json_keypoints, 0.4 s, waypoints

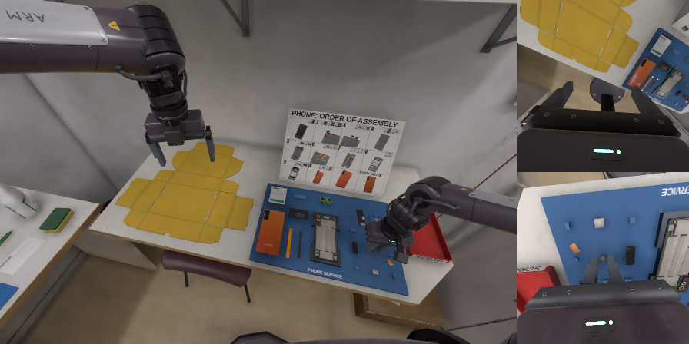R 358 -420 38, 0 0 -100, 34 94 0, 17. L 536 111 339, 0 0 -100, 0 -100 0, 110. Base. Camera 135 -13 704, 67 -9 -74, -13 -99 0
{"right": {"points": [358.8, -419.7, 158.0, 352.1, -437.3, 38.0, 364.7, -402.4, 37.9]}, "left": {"points": [536.3, 110.6, 458.8, 536.1, 45.8, 338.6, 536.1, 175.8, 338.9]}, "base": [0.0, 0.0, 0.000]}

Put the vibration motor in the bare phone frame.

{"right": {"points": [358.1, -419.3, 149.4, 352.3, -436.9, 29.4, 364.9, -402.0, 29.5]}, "left": {"points": [536.7, 111.0, 458.5, 536.4, 46.1, 338.5, 536.4, 176.1, 338.6]}, "base": [-0.2, -0.1, 0.000]}
